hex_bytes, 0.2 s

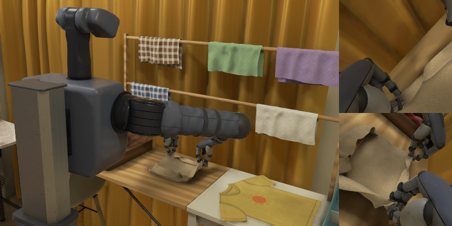R 179 634 1392, 0 100 0, -81 0 58, 0, tips 17 43 122, 24 58 126, 6 55 124, -10 43 56, -22 42 50. L 31 640 1507, 6 100 5, -75 8 -66, 0, tips 15 -40 123, 17 -53 124, 7 -45 63, -10 -43 56, -22 -42 51. Base. Camera 680, 1 28 96, 100 -4 0

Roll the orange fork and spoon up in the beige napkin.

7968077F580180181CFFF8008008008008008008008008008008008008008008007EE7AD7EE80080281CFFF800800800800800800800800800800800800800800800800800800
